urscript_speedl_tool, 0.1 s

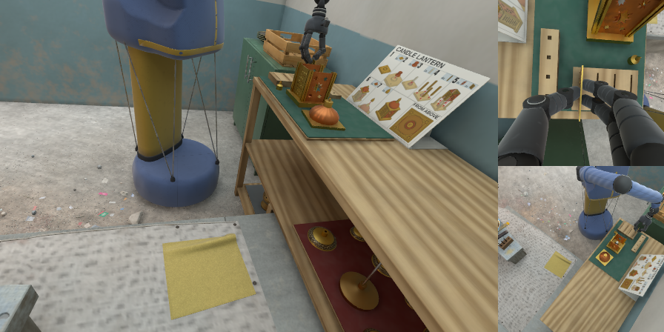R 337 257 1257, 3 94 -33, -97 -5 -23, 0, tips 0 -11 176, 15 9 177, -15 9 177. Camera 1191, 10 59 80, 99 -16 0

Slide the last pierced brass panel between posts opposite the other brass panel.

speedl(in_tool([0.029, 0.004, -0.083, 0.00, 0.00, 0.00]), a=5)
rq_move(255)
set_thumb([0.000, 0.000, 0.000])
set_index([0.000, 0.000, 0.000])
set_middle([0.000, 0.000, 0.000])
